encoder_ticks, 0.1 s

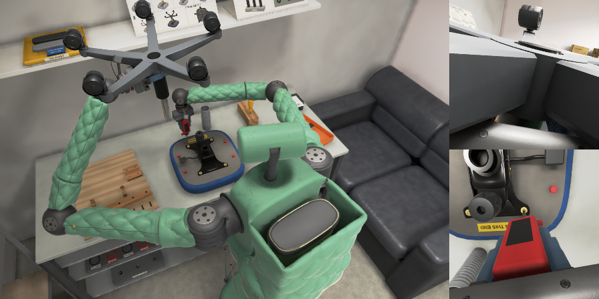R joints 86 27 -88 91 -94 90 -116, 834 -19 1031, -1 0 -100, -1 100 0, 42. L joints 81 54 -32 121 142 -44 -18, 532 146 1632, -4 -100 7, -100 4 0, 49. Torso joints 733. Base. Camera -407 455 2251, 58 -34 -74, -53 -85 -3
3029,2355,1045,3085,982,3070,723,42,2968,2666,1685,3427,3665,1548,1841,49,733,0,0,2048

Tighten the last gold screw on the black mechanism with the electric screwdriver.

3027,2354,1043,3077,977,3066,717,32,2975,2665,1683,3424,3664,1546,1845,40,734,0,0,2048
